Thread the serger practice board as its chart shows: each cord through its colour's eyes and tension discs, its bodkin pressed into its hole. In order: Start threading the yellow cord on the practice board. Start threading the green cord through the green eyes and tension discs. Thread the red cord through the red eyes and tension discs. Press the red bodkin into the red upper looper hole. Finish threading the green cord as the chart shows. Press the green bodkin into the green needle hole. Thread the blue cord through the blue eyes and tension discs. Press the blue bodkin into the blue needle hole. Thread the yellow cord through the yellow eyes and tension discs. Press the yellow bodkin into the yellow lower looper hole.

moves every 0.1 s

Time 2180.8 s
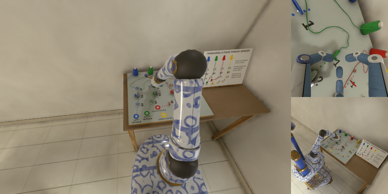C551 R520658407493582557581472552033t500476632i521512633m479512633e531550314 E494551

R497499515 B484499500
R497499515 B484499500
R497500515 B484499500
R497500515 B484499500
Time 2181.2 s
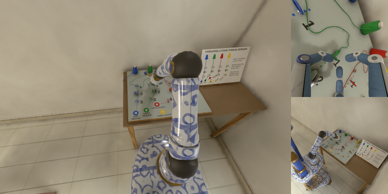C551 R519658414493582557581471552033t500476632i521512633m479512633e531553318 E494551

R498500515 B485499500
R497500514 B486499501
R497500513 B487499501
R498499512 B488499500
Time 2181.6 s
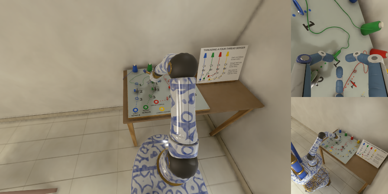C551 R518658421493582557581471552033t500476632i521512633m479512633e530556322 E494551

R498499510 B489499500
R498500508 B491499500
R499500506 B493500500
R499500506 B494500500
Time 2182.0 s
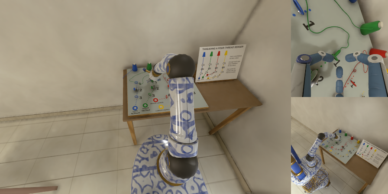C551 R517658424493582557581471552033t500476632i521512633m479512633e530559324 E494551

hold
hold
R500500501
hold
